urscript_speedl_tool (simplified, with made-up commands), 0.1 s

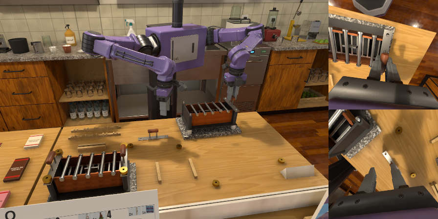R 3 491 858, 0 100 0, -28 0 -96, 40. L 337 469 954, 0 100 1, 98 0 18, 16. Base. Camera 636, 0 49 87, 100 0 0

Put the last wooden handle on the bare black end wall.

right: speedl(in_tool([-0.118, 0.062, 0.064, 0.01, 0.00, -0.96]), a=5)
right: rq_move(147)
left: speedl(in_tool([0.000, 0.000, 0.000, 0.00, 0.00, 0.00]), a=5)
left: rq_move(254)
set_base([0.000, 0.000, 0.00])
